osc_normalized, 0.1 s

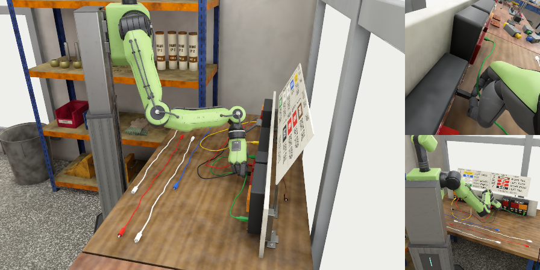R 437 -495 36, 25 -1 -97, -41 -91 -10, 0, tips 17 39 106, 19 56 107, 7 44 67, -10 42 59. Base. Camera 117 -1478 697, 14 89 -44, 99 -16 0

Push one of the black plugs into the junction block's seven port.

[0.000, 0.000, 0.000, 0.000, 0.000, 0.000, 0.91, 0.000, 0.000, 0.000, 0.000, 0.000, 0.000, -0.003, 0.001, 0.007, 0.000, 0.004, 0.010, 0.000, 0.000, 0.000]
